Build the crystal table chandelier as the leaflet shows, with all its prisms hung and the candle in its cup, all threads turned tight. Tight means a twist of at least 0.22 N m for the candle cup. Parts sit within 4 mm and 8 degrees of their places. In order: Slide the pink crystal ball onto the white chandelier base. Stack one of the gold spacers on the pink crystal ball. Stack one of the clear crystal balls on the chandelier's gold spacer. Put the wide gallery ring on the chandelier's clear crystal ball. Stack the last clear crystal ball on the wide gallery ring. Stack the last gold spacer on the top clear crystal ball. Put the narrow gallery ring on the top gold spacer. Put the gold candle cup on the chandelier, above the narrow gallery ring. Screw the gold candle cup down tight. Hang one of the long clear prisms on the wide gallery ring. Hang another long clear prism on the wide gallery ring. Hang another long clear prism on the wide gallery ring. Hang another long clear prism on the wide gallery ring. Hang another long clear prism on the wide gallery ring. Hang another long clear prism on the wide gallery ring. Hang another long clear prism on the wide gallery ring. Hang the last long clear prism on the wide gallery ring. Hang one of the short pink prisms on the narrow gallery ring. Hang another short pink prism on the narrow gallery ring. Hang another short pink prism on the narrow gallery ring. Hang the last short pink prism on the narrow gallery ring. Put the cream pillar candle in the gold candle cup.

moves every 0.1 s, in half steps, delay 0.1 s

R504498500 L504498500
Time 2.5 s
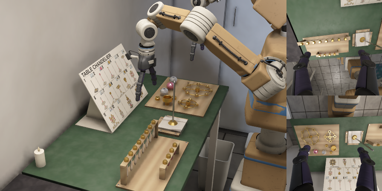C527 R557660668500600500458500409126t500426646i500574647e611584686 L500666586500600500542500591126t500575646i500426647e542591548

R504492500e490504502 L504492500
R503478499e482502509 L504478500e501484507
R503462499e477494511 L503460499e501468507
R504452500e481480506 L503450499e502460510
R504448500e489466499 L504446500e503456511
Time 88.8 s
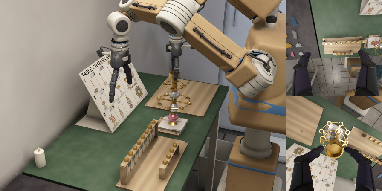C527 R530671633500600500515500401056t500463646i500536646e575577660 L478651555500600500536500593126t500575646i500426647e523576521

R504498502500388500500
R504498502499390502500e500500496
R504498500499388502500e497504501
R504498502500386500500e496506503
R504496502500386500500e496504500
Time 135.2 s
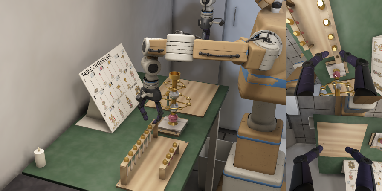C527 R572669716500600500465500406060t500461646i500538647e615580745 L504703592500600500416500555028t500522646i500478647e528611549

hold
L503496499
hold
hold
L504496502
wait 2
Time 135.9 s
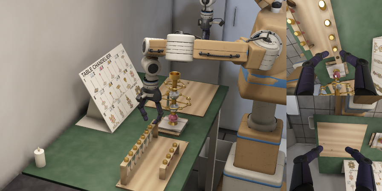C527 R572669716500600500465500406060t500461646i500538647e615580745 L504703592500600500417501555028t500522646i500478647e528611550

hold
L500514500
L500530500
L500534500
L501530498t500494500i500506500
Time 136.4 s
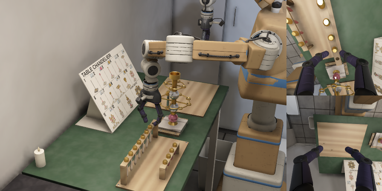C527 R572669716500600500465500406060t500461646i500538647e615580745 L504707592501600499417501555028t500522646i500478647e528614551

L503516499
Lt500494500i500506500
Lt500494500i500506500
L503498499t500495498i500506498
Lt500494497i500508496
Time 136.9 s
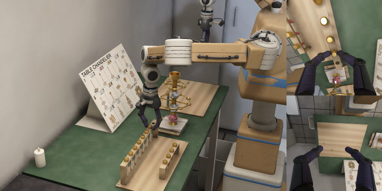C527 R572669716500600500465500406060t500461646i500538647e615580745 L504710592500600500417501555016t500516647i500484647e528615551

L503496499500498500500t500493497i500511496
L503480499t500493498i500510497
L503462499t500492498i500510497
L503436499t500492497i500512496
L503414499t500491497i500513495e509448496
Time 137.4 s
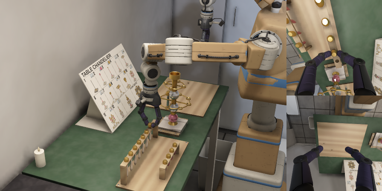C527 R572669716501600500465500406060t500461646i500538647e615580745 L504707592500600500416500555013t500515646i500485647e528613550

L504400500t500490496i500515494e514430503
L503400504500502500500i500516494e518424509
L501414516500510500500t500489496i500517493e517432524
L501432534498520499500t500488495i500518492
L498454562498536499500t500487495i500519492
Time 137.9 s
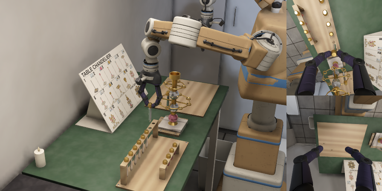C527 R572669716500600500465500406060t500461646i500538647e615580744 L504682594500600500419500559012t500514646i500486646e533594553

L498468587500550500500t500486494i500521491
L504478601500560500500i500522490
L513486601500562500500t500485493i500523489
L524494598502562501500t500484493i500524489
L535500594502562501500
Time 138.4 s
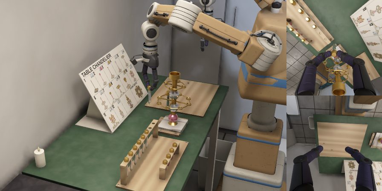C527 R572669716501600500465500406060t500461646i500538647e615580744 L504675618500600499456501590012t500514646i500486646e534591576

L541506586502558501500
L544510576502552501500
L538510558500540500500
L526506538500528500500t500485493i500523489
L514502516502514501500
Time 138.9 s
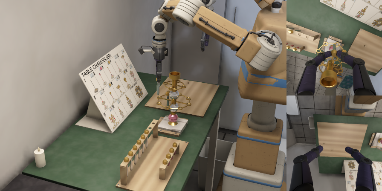C527 R572669716500600500465500406060t500461646i500538647e615580744 L514678639500600499502501600012t500514646i500486646e539591593

L506500501503504499500
hold
hold
hold
hold
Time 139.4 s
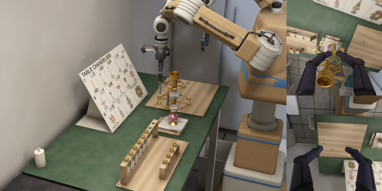C527 R572669716500600500465500406060t500461646i500538647e615580745 L515678641500600500506500600012t500514646i500486646e539592593

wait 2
L501498494
hold
L502498496
hold
L502504496499500502500
L500514496496500503500
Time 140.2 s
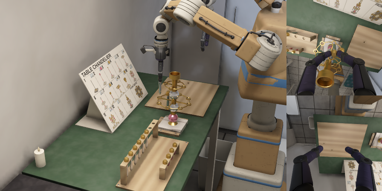C527 R572669716500600500465500406060t500461646i500538647e615580745 L515678640500600500506500600012t500514646i500486646e539592592

L499524497
L501528498
L502534496
L503544495
L502552496
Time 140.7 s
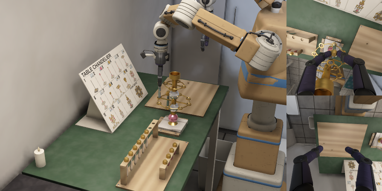C527 R572669716500600500465500406060t500461646i500538647e615580745 L514686640499600498506502600012t500514646i500486646e537597594

L502556496
L502548496
L502532496
L502516496t500492497i500513495
L502504496t500501500i500501500
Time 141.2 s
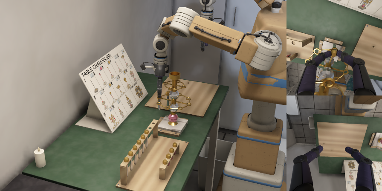C527 R572669716500600500465500406060t500461646i500538647e615580745 L514699640499600498506502600012t500514646i500486646e536604595

Lt500502500i500498500
Lt500503500i500496500
Lt500506499i500492500
Lt500507499i500491500
Lt500504500i500491501
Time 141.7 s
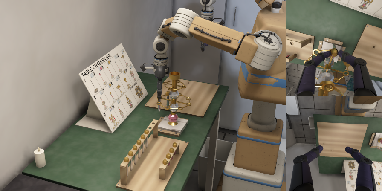C527 R572669716500600500465500406060t500461646i500538647e615580745 L514699640499600498506502600022t500520646i500482646e536605595

Li500493501
hold
hold
L502482496
L501464494500498500500i500498501
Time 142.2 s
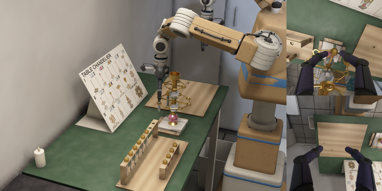C527 R572669716500600500465500406060t500461646i500538647e615580745 L514699640499600498506502600031t500523646i500475646e536604595

L498452481500490500500i500502500
L494454463501478498500i500504500
L488472440501464498500
L483496419502454496500
L478512406502444496500
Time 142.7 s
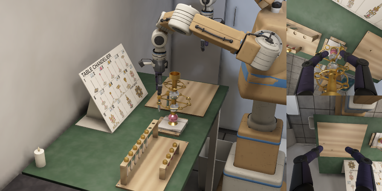C527 R572669716500600500465500406060t500461646i500538647e615580745 L512690631500600499485501599029t500523646i500477647e534599587

L479520404500440496500
L480524402502440496500
L480526402502440496500
L479524404502440496500
L479524401501440498500
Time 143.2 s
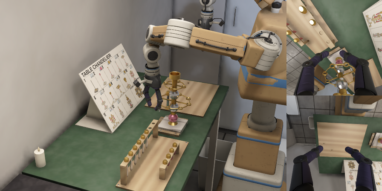C527 R572669716500600500465500406060t500461646i500538647e615580745 L506696605504600502435501576028t500523646i500478647e528604563

L480522407503442499500
L484522413503448499500
L487516433503458499500
L491508457500472500500e506506474
L498504479500486500500e502500496
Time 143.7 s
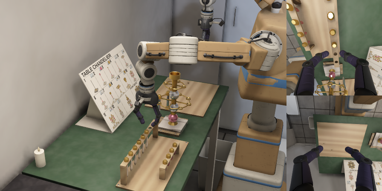C527 R572669716500600500465500406060t500461646i500538647e615580745 L501703583503600506407500537028t500523646i500478647e531610541

hold
L502496501
hold
L503498499
L502512501
L501528503
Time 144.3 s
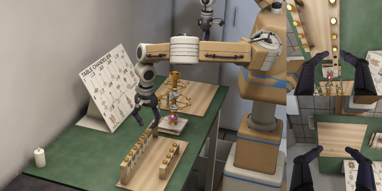C527 R572669716500600500465500406060t500461646i500538647e615580744 L501703582503600507407500536028t500523646i500478647e531610540

L501532503
L502528501t500494500i500505500
L502516501t500490500
Lt500495500i500506500
Lt500495500i500506500
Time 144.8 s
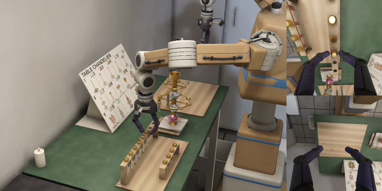C527 R572669716501600500465500406060t500461646i500538647e615580744 L500710583503600506407501536020t500517646i500481647e530614542

Lt500500499i500503500
Lt500493497i500508496
L503494499i500508496
L503482499t500492498i500510496
L504466500t500492498i500511497
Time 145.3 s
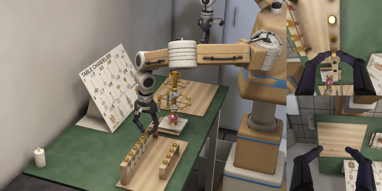C527 R572669716500600500465500406060t500461646i500538647e615580744 L500710583503600506407500536014t500515645i500484646e530614542

L504440502t500491497i500512496
L504422500i500514495
L503410499t500490496i500515494
L504406502i500516494
L506416510498504499500t500489496i500517493
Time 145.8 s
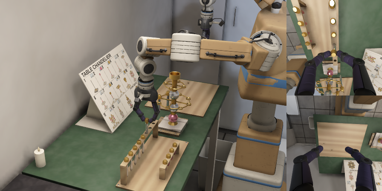C527 R572669716501600500465500406060t500461646i500538647e615580744 L500694582502600507407500536013t500514646i500484647e532606539

L509424522498510499500t500488495i500519492e507448526
L516444544500524500500t500487494i500520491e502450544
L524462568500536500500t500486494i500521491e497464559
L531476585500544500500t500492497i500513495e494474573
L532482595500548500500e494482582
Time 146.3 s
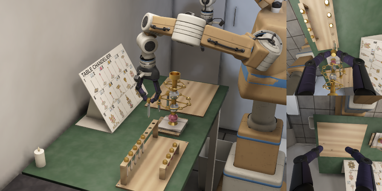C527 R572669716501600500465500406060t500461646i500538647e615580744 L504677594504600506416500554012t500513646i500484646e534592550

L535490599500550500500
L535500594500548500500
L533506589501546498500
L529510580503542499500
L521510560502532501500
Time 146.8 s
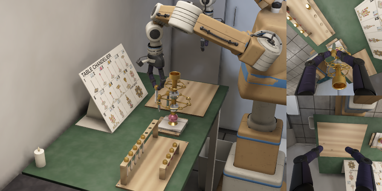C527 R572669716500600500465500406060t500461646i500538647e615580744 L511676617506600503444501583013t500514646i500484647e533591569

L515506537502520501500
L509502518502510501500
hold
L502498496
hold
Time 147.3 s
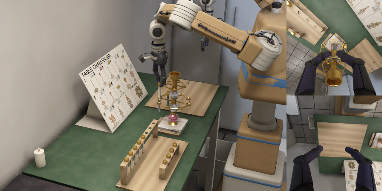C527 R572669716500600500465500406060t500461646i500538647e615580745 L514678627506600503460500592013t500514646i500484647e534592577

L502500496
L499508497499500497500
L499520497
L498526499
L501530498
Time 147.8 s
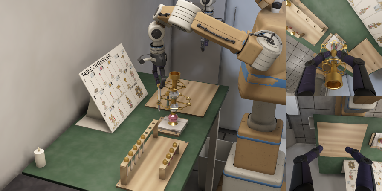C527 R572669716500600500465500406060t500461646i500538647e615580745 L513681627507600502460501592013t500514646i500484647e533594579

L502540496500500500500
L504548497
L504554497
L504554497
L502540496
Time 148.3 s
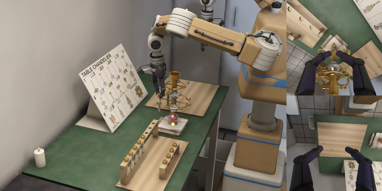C527 R572669716500600500465500406060t500461646i500538647e615580745 L513694627508600502460501592013t500514646i500484647e530603580

L502524496t500494498i500510497
L504510497t500498499i500503499
L504502497t500501500i500499500
Lt500503500i500497500
Lt500505500i500495500
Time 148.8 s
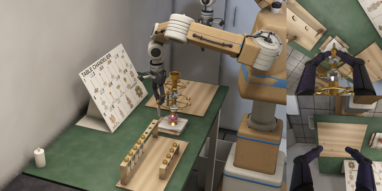C527 R572669716500600500465500406060t500461646i500538647e615580745 L513699627507600502460501592016t500515646i500483647e530605580

Lt500509500i500493500
Lt500509500i500493500
Lt500508500i500493500
Lt500503500
Lt500499500
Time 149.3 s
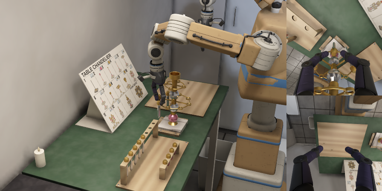C527 R572669716500600500465500406060t500461646i500538647e615580745 L513699627508600502460501592034t500526646i500475646e530605580

Lt500497500
Li500498501
Li500499501
L502496496i500502501
L502484496t500492498i500511497
L500470496t500484495i500523492
L497456485500494500500t500483494i500525490
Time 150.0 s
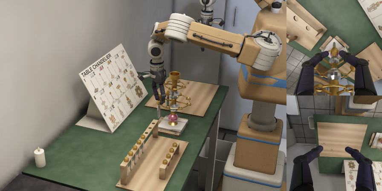C527 R572669716500600500465500406060t500461646i500538647e615580745 L513696626508600502460501592014t500515644i500485644e530603579

L492450471500488500500t500507502i500493503
L488468449500480500500
L481490432500472500500
L476510416500466500500
L475522409500462500500e495512426
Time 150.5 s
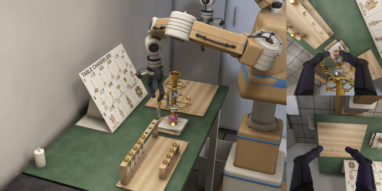C527 R572669716500600500465500406060t500461646i500538647e615580745 L509691612507600504441501581026t500522646i500479647e529600565

L476526407500460500500
L474524406499460502500
L474526406499462502500
L475526409499462502500
L477524414499464502500
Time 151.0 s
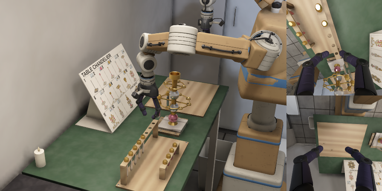C527 R572669716500600500465500406060t500461646i500538647e615580745 L502698589504600506418500558027t500522646i500478647e530604548

L479520422500466500500e508530453
L485514441500474500500
L491510460497484501500
L497502480497492501500
L500498496
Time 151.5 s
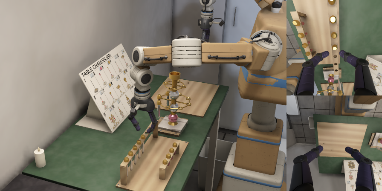C527 R572669716500600500465500406060t500461646i500538647e615580745 L497703573503600506407500536027t500522646i500478647e533610536

hold
hold
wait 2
L504496502
L504496505
hold
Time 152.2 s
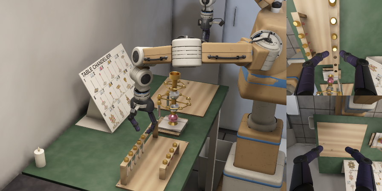C527 R572669716500600500465500406060t500461646i500538647e615580745 L497703573503600506407500536027t500522646i500478647e533610536

hold
hold
L502512501
L501528498
L501532498
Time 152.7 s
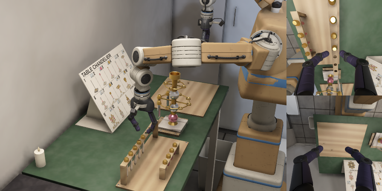C527 R572669716500600500465500406060t500461646i500538647e615580745 L497705574503600506407501536027t500522646i500478647e532612537

L501528498
L503516499
hold
hold
Lt500496500i500505500
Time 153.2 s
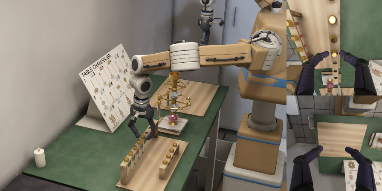C527 R572669716500600500465500406060t500461646i500538647e615580745 L497710573503600506407501536027t500522646i500478647e532614538

hold
Lt500496500i500505500
Lt500496500i500505500
Lt500496500i500505500
Lt500496500
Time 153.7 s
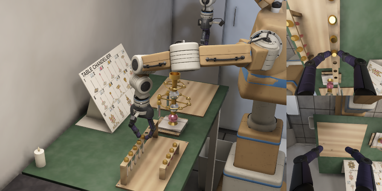C527 R572669716500600500465500406060t500461646i500538647e615580745 L497710573503600506407501536016t500517646i500484647e532614538

Lt500493497i500512495
Lt500485493i500524488
L504496502t500480490i500530483
L504482502t500481491
L502462501t500480490i500531483
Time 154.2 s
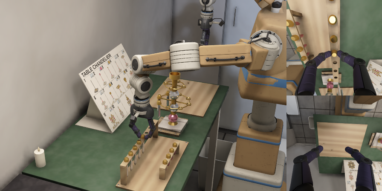C527 R572669716501600500465500406060t500461646i500538647e615580745 L497709573503600506407501536012t500515645i500486646e532614537

L503436499t500479489i500531482
L504418500t500482491i500528485
L504404502t500485493i500524488
L505404503500500500500t500483492i500527486
L512414513t500480490i500530483e510452512
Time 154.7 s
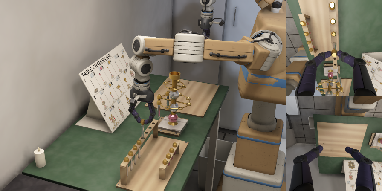C527 R572669716501600500465500406060t500461646i500538647e615580745 L497688573502600507407500536012t500515645i500486646e535603535

L519428528t500479489i500532482e509448522
L534448553e502460530
L547466576t500482491i500528485e496472538
L556478587t500488495i500520491e493472548
L558484588t500491496i500516493e493476553
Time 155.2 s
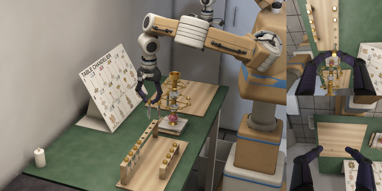C527 R572669716501600500465500406060t500461646i500538647e615580744 L506676589502600506407500536012t500515645i500486646e536593542

L557494590e491486558
L557502590t500488495i500519491
L556508587t500488496i500517493
L551510576t500489496i500516493
L539508556t500491496i500514494
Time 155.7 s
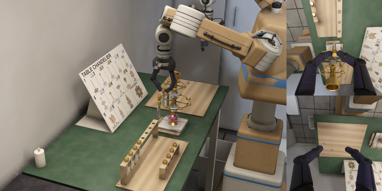C527 R572669716501600500465500406060t500461646i500538647e615580744 L520677612502600506407500536013t500515645i500486646e533591558

L526506538
L513502518
hold
hold
L504498497
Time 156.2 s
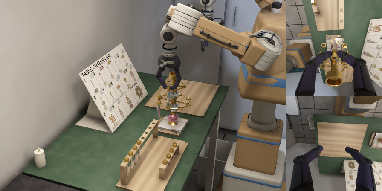C527 R572669716500600500465500406060t500461646i500538647e615580745 L523678617502600506407500536013t500516645i500486646e533592562

hold
L503500499
L500508496
L500518496
L500526496
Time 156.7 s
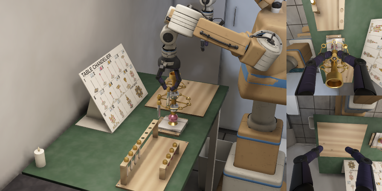C527 R572669716500600500465500406060t500461646i500538647e615580745 L523680617503600506407500536013t500516645i500486646e532593562

L502530496
L501538498
L503550499
L503556499
L503554499
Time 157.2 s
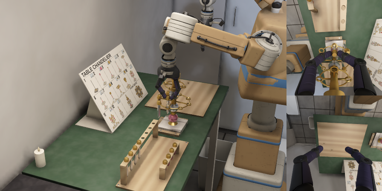C527 R572669716500600500465500406060t500461646i500538647e615580745 L523691617503600506407500536013t500516645i500486646e530599563

L504540497e494522508
L504524497t500493498i500510496
L504510497t500498499i500504499
Lt500501500i500499500
Lt500503500i500497500
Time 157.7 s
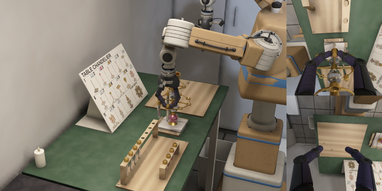C527 R572669716500600500465500406060t500461646i500538647e615580745 L523699617502600506407500536014t500517645i500486646e528604564

Lt500504500i500495500
hold
Li500496500
hold
Li500498500
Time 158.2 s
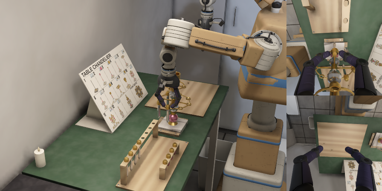C527 R572669716500600500465500406060t500461646i500538647e615580745 L523699617502600506407500536024t500521645i500481646e528604564

hold
hold
Li500501500
hold
L502498496
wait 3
L501482498i500499500
L500468496
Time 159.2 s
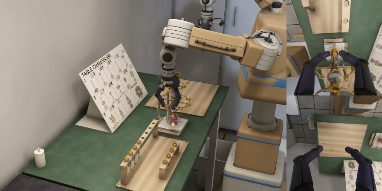C527 R572669716500600500465500406060t500461646i500538647e615580745 L523699616502600506407500536023t500521645i500481646e528603564

L494464486i500498500
L486470470t500501500
L474482446i500498501
L461494426
L454500414
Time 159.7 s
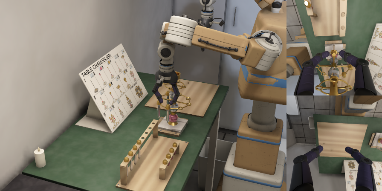C527 R572669716500600500465500406060t500461646i500538647e615580745 L518692608502600506407500536027t500522646i500479646e530600554

L452504410
L450508409e511506447
L450514409e509514455
L452520410e507530456
L454526414e506532462
